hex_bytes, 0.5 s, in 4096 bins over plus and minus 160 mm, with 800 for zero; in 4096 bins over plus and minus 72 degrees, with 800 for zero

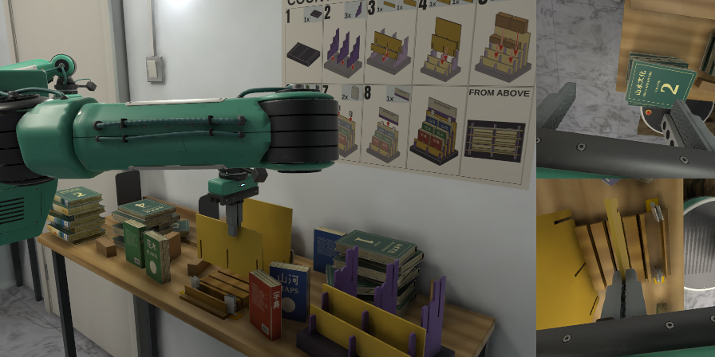R -76 339 914, -1 100 1, -65 0 -76, 2. L -637 187 1415, 1 100 1, 73 0 -69, 110. Base. Camera 1283, 0 24 97, 100 1 0

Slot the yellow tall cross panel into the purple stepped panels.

9E37ED3108027F680EFF5800800800800800800000800800800
